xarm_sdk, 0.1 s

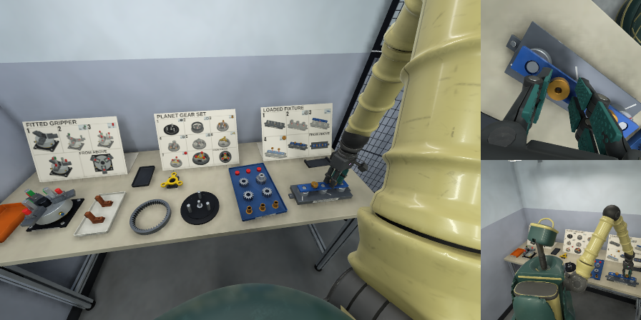R 443 -636 84, 0 -1 -100, -5 100 -1, 36. Head -24 40. Camera 128 -39 651, 70 -31 -64, -41 -91 0
arm.set_servo_cartesian([443.3, -635.7, 84.1, -179.6, -0.1, -177.2])
arm.set_gripper_position(270)
head.move(-24.1, 40.0)

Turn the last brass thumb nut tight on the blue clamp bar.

arm.set_servo_cartesian([436.9, -631.3, 84.3, -180.3, -0.3, -177.2])
arm.set_gripper_position(250)
